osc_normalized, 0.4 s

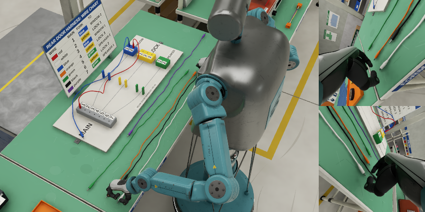R 240 -283 24, 3 -36 -93, 100 -3 4, 6, tips 18 32 106, 18 62 108, 6 44 74. L 243 548 28, 4 36 -93, -100 0 -5, 6, tips 18 -32 106, 18 -62 107, 7 -44 74. Base. Camera -252 1070 1443, 32 -56 -77, -87 -49 -1

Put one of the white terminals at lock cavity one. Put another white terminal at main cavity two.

[0.038, 0.094, -0.127, -0.001, -0.001, -0.095, 0.88, 0.000, 0.000, 0.000, 0.000, 0.000, 0.000, 0.000, 0.000, 0.000, 0.012, -0.089, -0.145, 0.002, 0.000, -0.057, 0.87, 0.000, 0.000, 0.000, 0.000, 0.000, 0.000, 0.000, 0.000, 0.000, 0.000, 0.000, 0.000]
